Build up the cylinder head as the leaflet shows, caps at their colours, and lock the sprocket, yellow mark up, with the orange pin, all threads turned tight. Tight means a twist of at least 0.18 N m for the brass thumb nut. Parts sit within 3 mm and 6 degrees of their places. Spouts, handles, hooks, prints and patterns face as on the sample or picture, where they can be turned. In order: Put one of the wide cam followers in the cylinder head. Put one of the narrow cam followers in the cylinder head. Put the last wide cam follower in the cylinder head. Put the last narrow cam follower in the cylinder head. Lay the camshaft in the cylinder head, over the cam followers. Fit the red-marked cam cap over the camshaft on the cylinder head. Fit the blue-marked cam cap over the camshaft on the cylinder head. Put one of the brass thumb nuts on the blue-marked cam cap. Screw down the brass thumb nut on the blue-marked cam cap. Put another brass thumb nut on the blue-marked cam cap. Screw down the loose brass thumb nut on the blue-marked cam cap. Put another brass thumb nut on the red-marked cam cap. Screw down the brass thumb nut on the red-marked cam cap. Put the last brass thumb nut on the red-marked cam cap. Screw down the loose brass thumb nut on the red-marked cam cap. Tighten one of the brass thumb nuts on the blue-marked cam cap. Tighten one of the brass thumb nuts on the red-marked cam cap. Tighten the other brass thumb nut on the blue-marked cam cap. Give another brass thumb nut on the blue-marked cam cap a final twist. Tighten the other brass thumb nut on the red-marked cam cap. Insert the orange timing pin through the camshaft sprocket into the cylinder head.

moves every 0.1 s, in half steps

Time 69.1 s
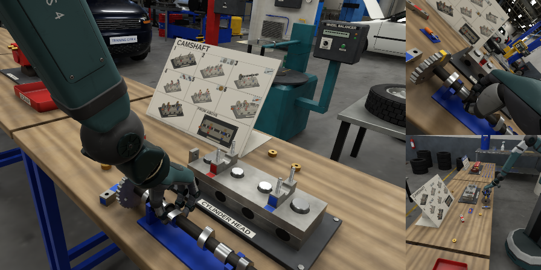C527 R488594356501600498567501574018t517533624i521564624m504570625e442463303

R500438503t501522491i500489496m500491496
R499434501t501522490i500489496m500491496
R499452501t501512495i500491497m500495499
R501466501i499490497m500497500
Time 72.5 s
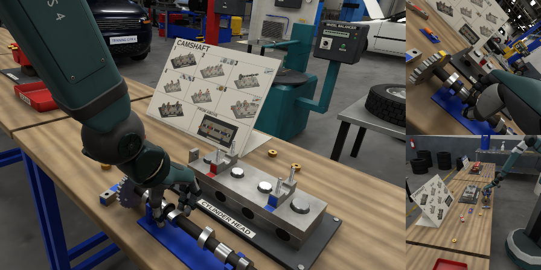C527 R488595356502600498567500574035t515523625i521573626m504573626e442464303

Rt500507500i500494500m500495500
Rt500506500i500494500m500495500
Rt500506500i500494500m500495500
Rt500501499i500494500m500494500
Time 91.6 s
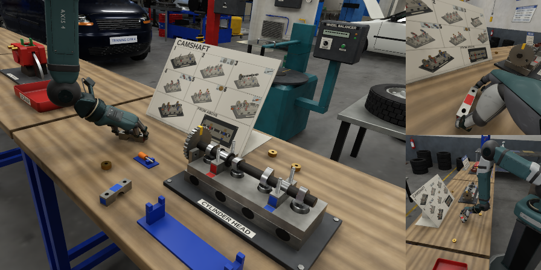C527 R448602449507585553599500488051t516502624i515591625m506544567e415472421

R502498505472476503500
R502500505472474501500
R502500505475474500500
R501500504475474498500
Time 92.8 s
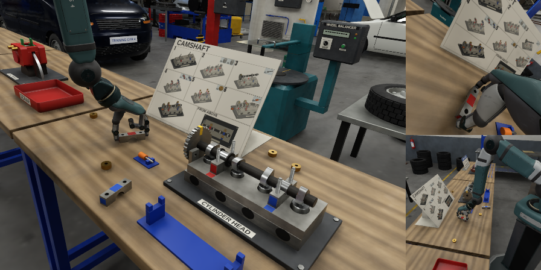C527 R448603449498600505589500545050t515502624i515591625m506544566e410464422

R497502503482470490500
R497502503483470488500
R497502503483470488500
R496502505484470486500
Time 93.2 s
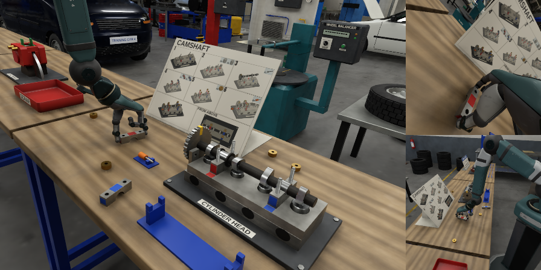C527 R448603449508599491575500566050t515502624i515591625m506544566e409464423

R494502504486470485500
R495504502486472485500
R496504501487472483500
R496502501487474483500
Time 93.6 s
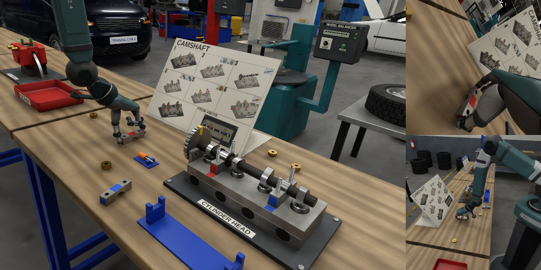C527 R448603450523596483560500580050t514502624i515591625m506544566e409465425

R497502501491484489500
hold
hold
Rt501508501i501492501
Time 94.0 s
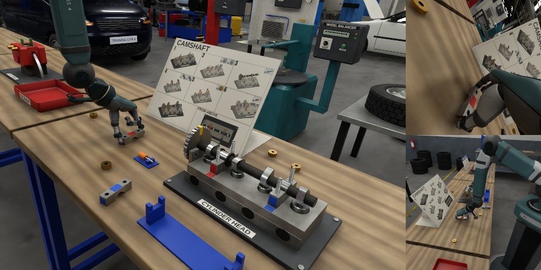C527 R448603450529594482553500584050t514502624i515591625m506544566e409465425

R500496500500500500500t502514501i502486501
R500478500t502519500i502481500m500501499
R500454500m500501498
R500438500
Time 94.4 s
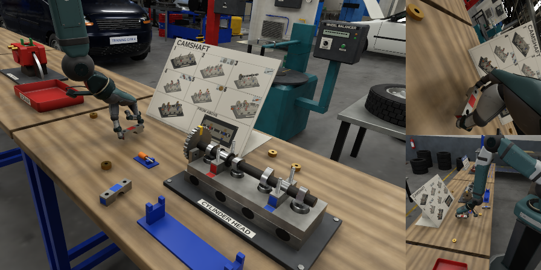C527 R448597450529594482553500585050t515503624i516590626m506545565e407461424

R500432500m500500498
R500432500
R500430500
R500430500
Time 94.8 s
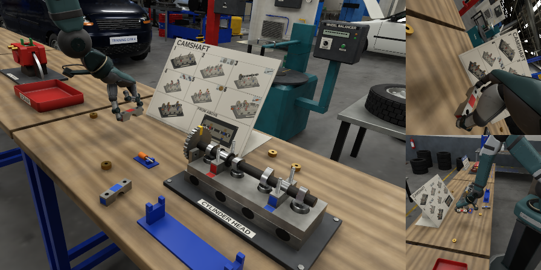C527 R448584450529594482553500585050t515503624i516590626m506545563e399449419

R500432500
R500444500
R500458500
R502476501
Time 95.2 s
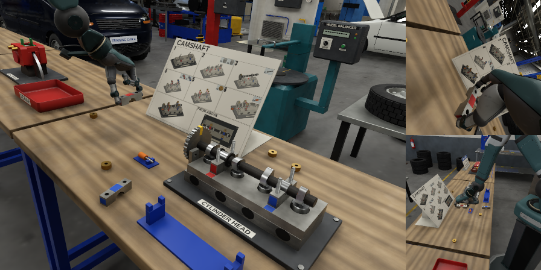C527 R448572450529594482553500585050t515503624i516590626m506545563e392440414

hold
hold
hold
B497500498
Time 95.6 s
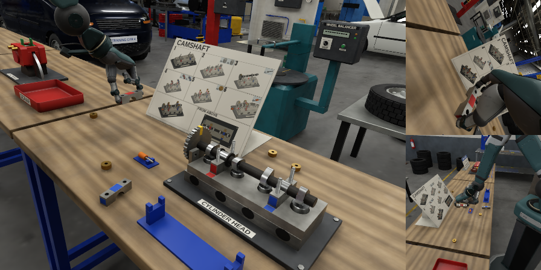C527 R448571450529594482553500585050t515503624i516590626m506545563e391439414

B488500494
B475500486
R500498494 B463501473
B452502462
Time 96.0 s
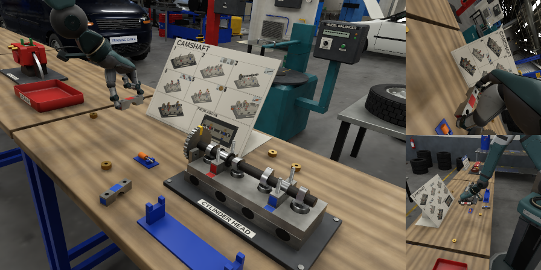C527 R450571440529594481554500584050t515503624i516590626m506545563e393439404

B444503459
Rt502519500i500482499 B438504458
B436505458
R500498498 B436505460
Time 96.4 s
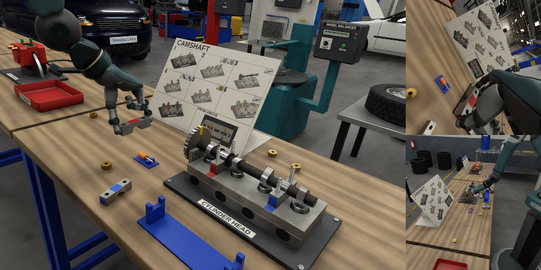C527 R462571398526594478564500577050t516502624i515590625m506545563e400439374

R500500500 B439505465
B446504471
B454504477
R499500504 B465503484
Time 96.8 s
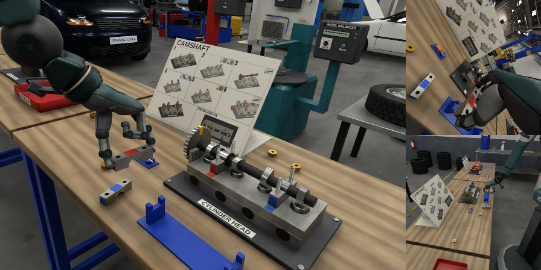C527 R468571366524594476571500571050t516502624i515590625m506545563e404439346

R500500504 B478503492
B490503499
R500500504
hold
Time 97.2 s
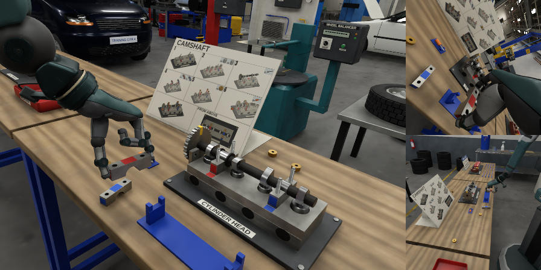C527 R468571362524594476571500571050t516502624i515590625m506545563e405439339

Rt499519500i501482500
hold
hold
hold
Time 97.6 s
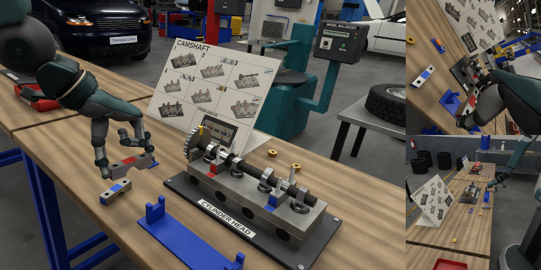C527 R468571362524594476571500570049t515503625i515590625m506545563e405439339

B500500500 E502500
E519498
E548494
E579491
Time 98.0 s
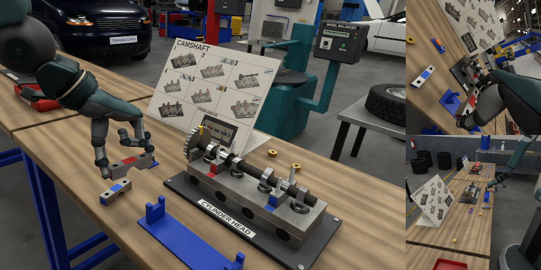C527 R468571362524594476571500570049t515503625i515590625m506545563e405439339

E597489
E594489
E569492
hold
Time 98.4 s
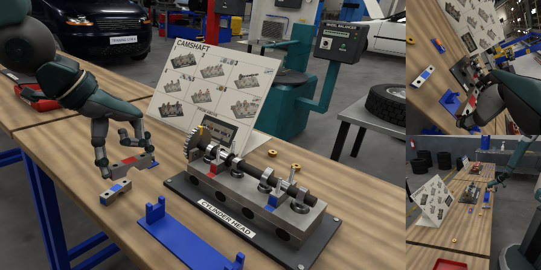C527 R468571362524594476571500571049t515503625i515590625m506545563e405439339

hold
hold
hold
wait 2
R505498503
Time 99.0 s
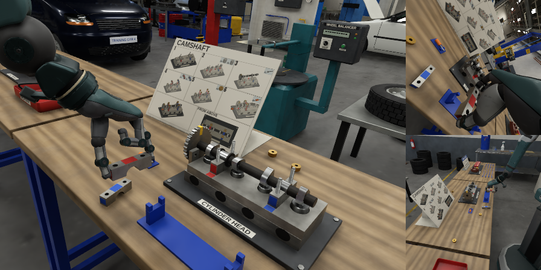C527 R468571362524594476571500571049t515503625i515590625m506545563e405439339

R526492518500498500500
R551486538500496500500
R573482553500496500500
R584480561500496500500
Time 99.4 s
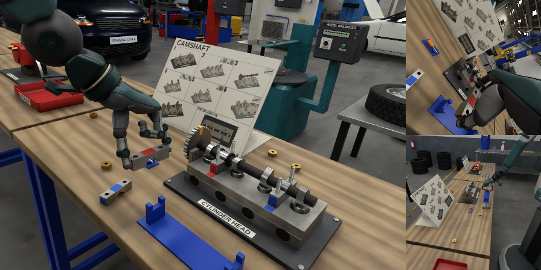C527 R476569367525594476570500572049t515503625i515590625m506545563e406441341

R586482563500496500500
R587484564500496500500
R586488565501496498500
R586492565
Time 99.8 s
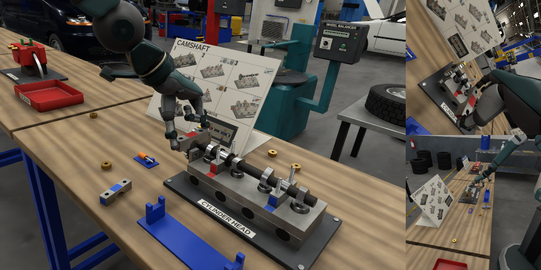C527 R497565382525594477567500574049t515503625i515590625m506545563e413449346

R584504564501498498500
R578514560500498500500
R558528543500498500500
R533534526
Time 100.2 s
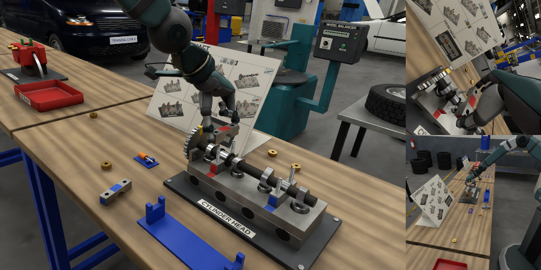C527 R513568394524594478566501575049t515503625i515590625m506545563e421462352

R512524511
hold
hold
hold
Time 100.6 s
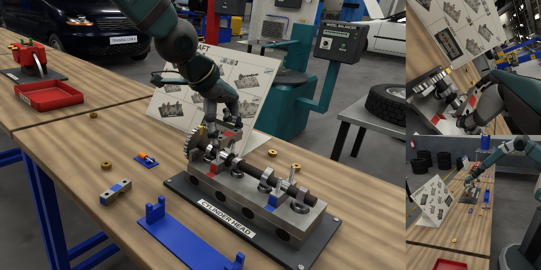C527 R514571395525594478566500575049t515503625i515590625m506545563e422466353

R499502502
R497506500498498499500
R497518500
R500530500
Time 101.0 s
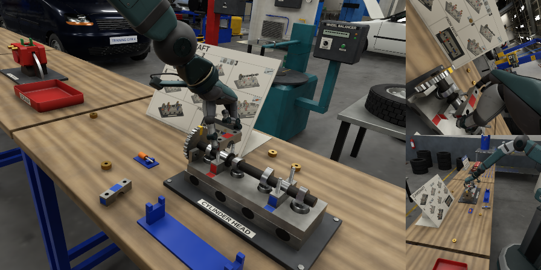C527 R514573395525594478565500576049t515503625i515590625m506545563e423467353

R500534500
R500528500
R500524500
R500518500
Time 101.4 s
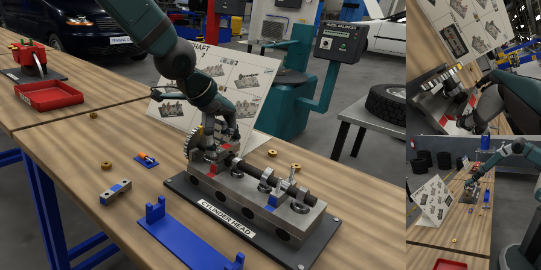C527 R514579395525594478565500576049t515503625i515590625m506545563e425471354

R500510500
R500504500
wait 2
Rt501509500i501491500
Rt501500500i501500500
Rt500498500i500502500
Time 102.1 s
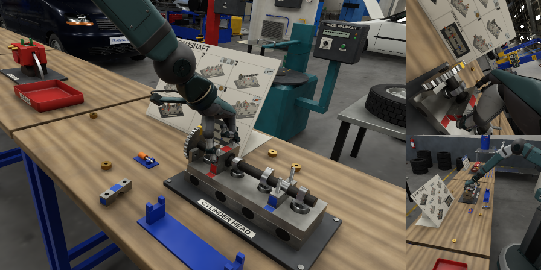C527 R514581395525594478565500576051t515502624i515591625m506545563e425472354

Rt500496500i500504500
Rt500495500i500506500m500499503
Rm500500506
Rt500498500i500502500m500498507
Rm500500506
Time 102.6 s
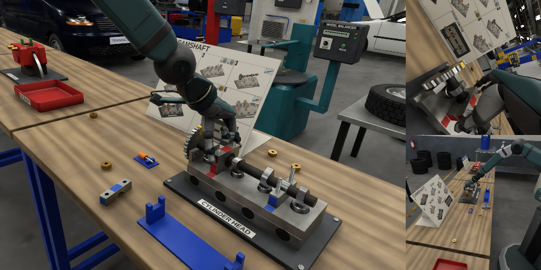C527 R514581395525594478565500576059t515496624i515597625m506544567e425472354

R500486500m500500505
R500464500m500501504
R486444495t500498500i500502500
R464436485
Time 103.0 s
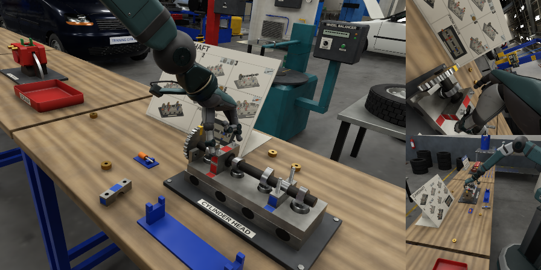C527 R513574395525594478565500576059t515496624i515597625m506544574e423467353

R440444477500498500500
R420460475
R407478476497494500500
R401494477498492499500
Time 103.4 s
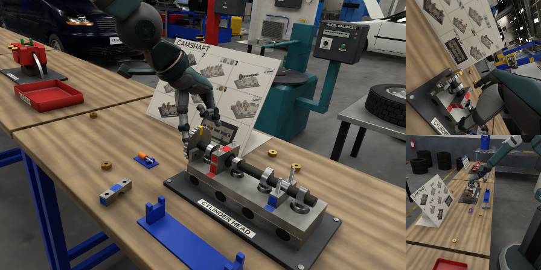C527 R498565390527594478563500578062t515494624i515599625m506544574e413451350

R402508480498492499500
R401520482498492499500
R402530487498490499500
R405540489497488498500
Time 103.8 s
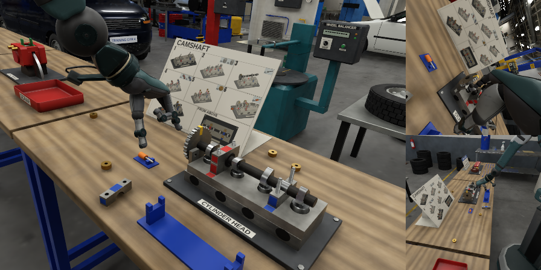C527 R476569386530593479558500582062t515494624i515599625m506544574e406444349

R411548491497488498500
R413556492498488499500
R421562494498488499500
R429568497498490499500
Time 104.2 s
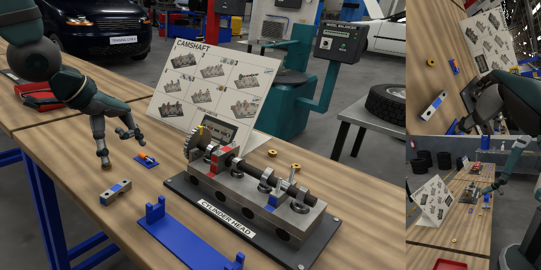C527 R460578384533592480551500586062t515494624i515599625m506544574e406446353

R446566497498492499500
R468558497
R487538498500498500500
R496518499
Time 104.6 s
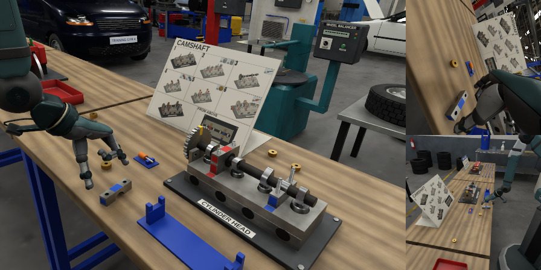C527 R451592384535592481547500588062t515494624i515599625m506544574e411455359

hold
hold
hold
R506514502
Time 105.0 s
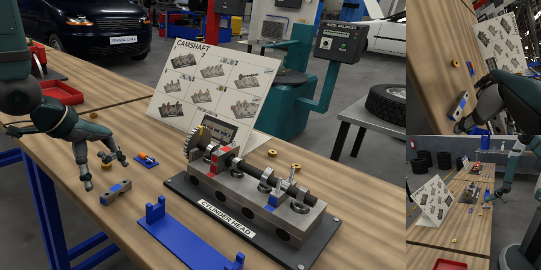C527 R450593384535592481547500588062t515494624i515599625m506544574e411455359

R510528502
R513532499
R512528496500502500500
R511526495
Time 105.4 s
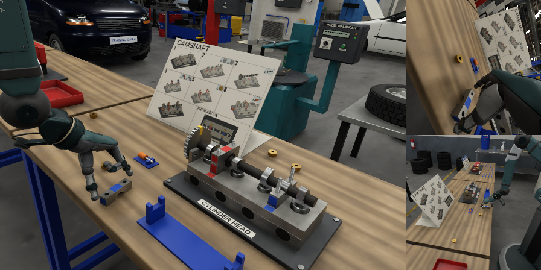C527 R453599383535592481548500588062t515494624i515599625m506544574e415461361

R508522496501502498500
R504514498
R501504498500500500500
R500500500
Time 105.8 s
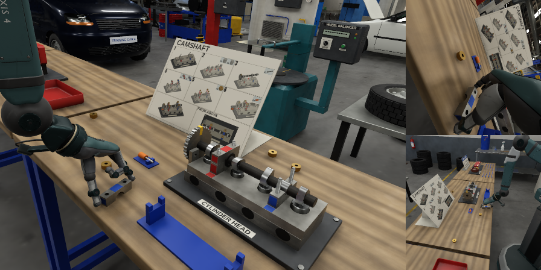C527 R454602383535592481548500587062t515494624i515599625m506544574e417464361

Rt500505500i500494500
hold
Rt500505500i500494500
Rt500505500i500495500
Rt500505500i500494500
Rt500505500i500499500
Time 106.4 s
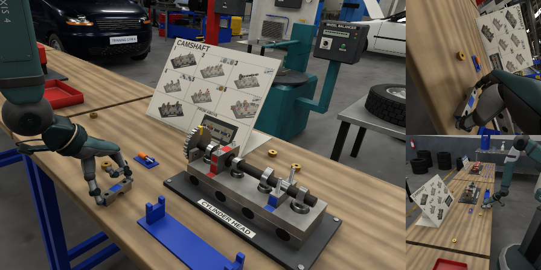C527 R454602383535592480548500588052t515501624i515591625m506544574e417464361

Rt500503501i500496501
Rt500505501i500494501m500500497
hold
Rt500506500i500493500m500500497
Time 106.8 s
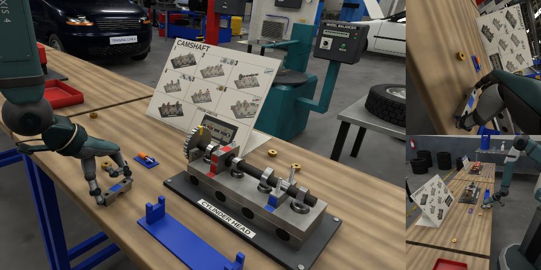C527 R454602383535592481548500588051t515501625i515591626m506544573e417464361

Rm500500497
R498502499m500500497
R500504500m500500497
R498506499496494495500
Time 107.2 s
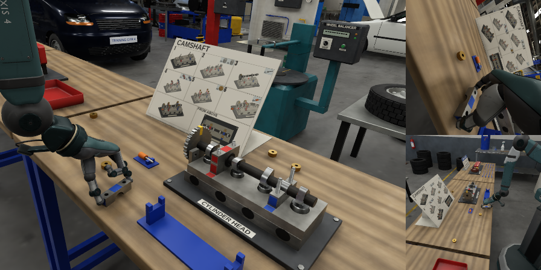C527 R454602383536591480548500588051t514501624i514590625m506544568e417464361

R497506500495488489500
R497508500495486487500m500500498
R497508500495486487500
R497506500496490492500
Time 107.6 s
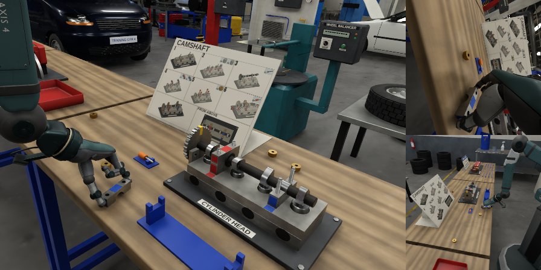C527 R454603383546587481539500592051t514501624i514590625m506544566e418467362

hold
hold
R500502500500500500500t501508501i501493501
R500498500t502514501i502487501
R500480500t502519500i502482500m500500499
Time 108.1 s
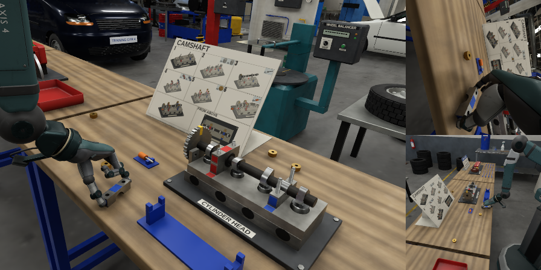C527 R454603383546586481539500592050t514502624i514590625m506544566e418467363

R500460500i502481500m500501498
R500452500t500518500
R500458500m500501498
R500476500
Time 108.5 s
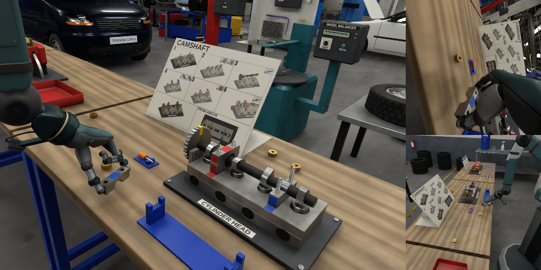C527 R454594383546587481539500592050t515503625i516590626m506545564e414459360

hold
hold
hold
R520472497500504500500
R543444491500508500500
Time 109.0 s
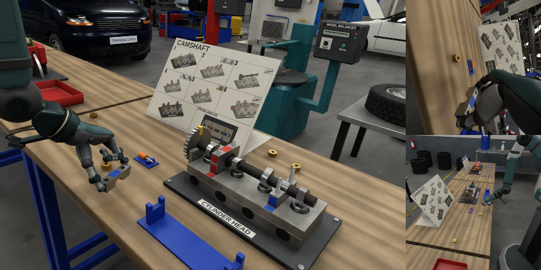C527 R455591383546587480540500592050t515503625i516590626m506545563e413456359

R568434487500510500500
R586438482500514500500
R597444480500514500500
R601452478500514500500
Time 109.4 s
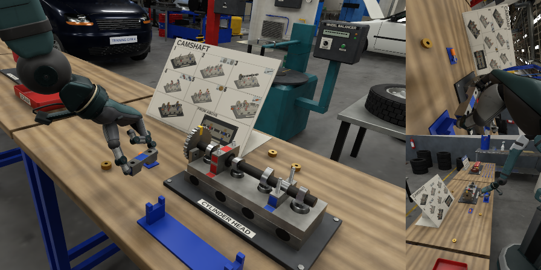C527 R469580380544587477547500588050t515503625i516590626m506545563e410448350

R602456476501514498500
R603460475501514498500
R605464476500512500500
R607468477500512500500
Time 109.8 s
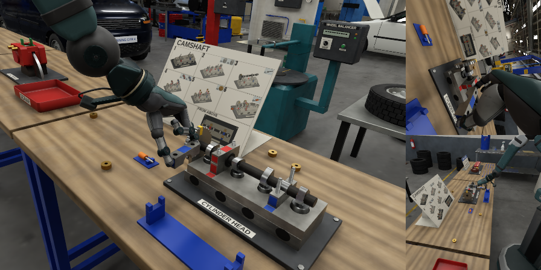C527 R494570374541587472556500583050t515503625i516590626m506545563e413449345

R608474478501510498500t502518500m500500499
R610480479500510497500
R610490482500508497500
R612496486501508498500
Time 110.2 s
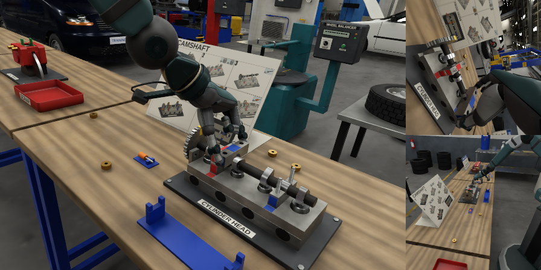C527 R517566370539587469562500578050t516503625i516590626m506545562e421457342

R609508494501506498500
R602520498501504498500
R580528505501502498500
R556526507
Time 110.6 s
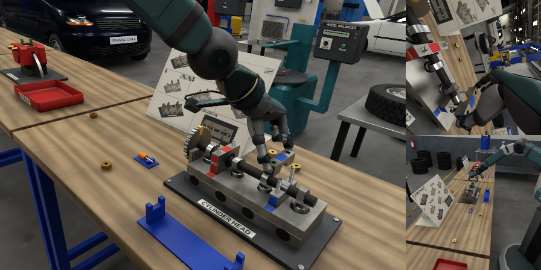C527 R537568369538587468565500576050t516503625i516590626m506545562e430474342

R529516508500500497500
hold
hold
hold
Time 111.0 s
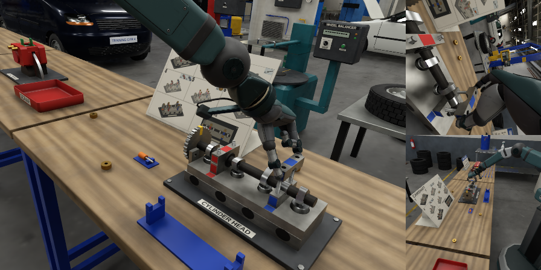C527 R542571370539586468565499576050t516503625i516590626m506545562e432479342

R500500500
hold
hold
R497500500499500502500
R499510502
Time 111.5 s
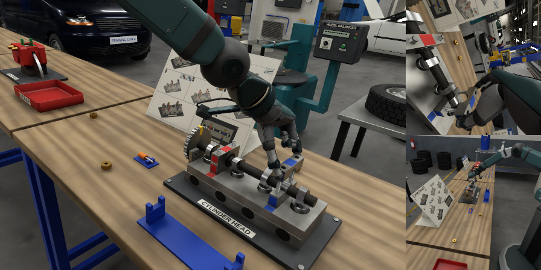C527 R542571370538587468565500576050t516503625i516590626m506545562e432479342

R499526502
R500534500
R500530500
R498526499
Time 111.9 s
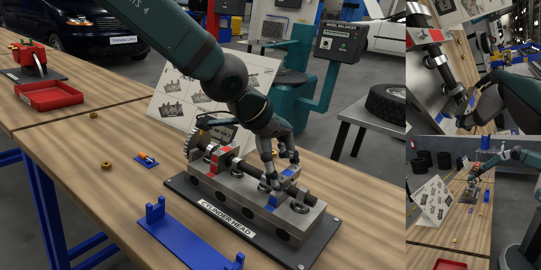C527 R542578370538587468565500576050t516503625i516590626m506545562e433483343

R499522502
R500516500
R500506500
hold
hold
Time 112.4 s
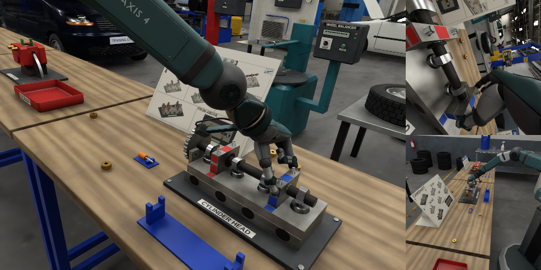C527 R542580370538587468565500576050t515503625i515590626m506545562e434486343

Rt500518500
Rt500509500i500491500
Rt501500500i501500500
Rt500498500i500502500
Rt500496500i500504500
Rt500496500i500504500
hold
Ri500502500m500499505
Ri500502500m500498507
